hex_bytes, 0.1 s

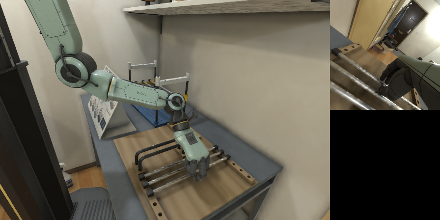R 133 480 435, 4 100 -8, 49 -9 -87, 17, tips 20 38 149, 30 74 150, 8 74 150, -13 48 80. Base. Camera 524, 2 46 89, 100 -5 0

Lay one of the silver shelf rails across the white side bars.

800800800800800800E957FF8218008007DA8008007E0800800800800800800800
